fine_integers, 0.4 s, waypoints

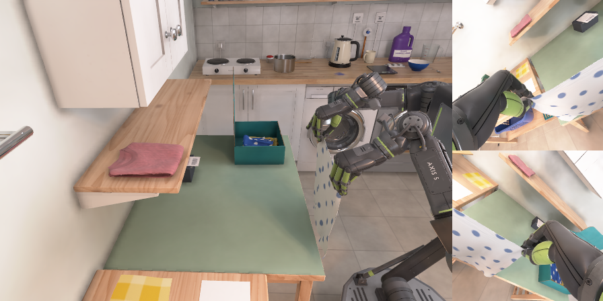R 467 -58 1137, 17 1 -99, 99 -1 17, 0, tips 15 43 124, 22 51 126, 4 48 126, -12 47 122, -28 87 110. L 474 201 1132, 17 1 -99, -99 -1 -17, 0, tips 14 -43 122, 22 -48 125, 5 -46 125, -13 -47 121, -28 -49 109. Base. Camera 727 852 1625, 6 -86 -51, -100 -5 -3
46734,-5795,113674,21451,21262,1882,0,1479,4349,12379,2196,5053,12570,449,4758,12581,-1227,4652,12165,-2809,8653,11006,47395,20093,113197,-21435,21168,-1664,0,1359,-4252,12210,2179,-4791,12491,494,-4600,12484,-1262,-4712,12137,-2778,-4900,10939,0,0,0

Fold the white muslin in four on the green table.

44712,-5834,112894,21440,21257,1905,0,2036,7975,10225,1821,2763,11375,498,3675,11960,-1234,4701,12172,-2769,8765,11000,45369,20024,112376,-21416,21155,-1688,0,1975,-7225,10554,1759,-2593,11305,495,-3598,11886,-1261,-4754,12162,-2781,-4924,10936,-3,4,1
